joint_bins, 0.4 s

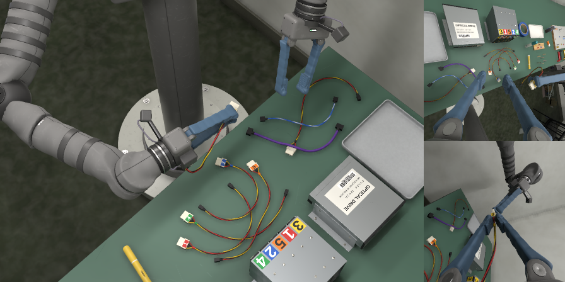R joints 63 36 -70 85 -48 76 -9, 496 20 266, -34 94 -5, 13 10 99, 6. L joints 90 64 -78 137 -129 84 -119, 469 173 268, 48 -32 -82, 6 -92 39, 42. Camera 1142 -184 1456, -45 11 -89, 28 96 -2

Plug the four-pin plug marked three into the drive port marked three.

114 130 133 144 151 67 180 0 110 160 132 107 148 89 111 86
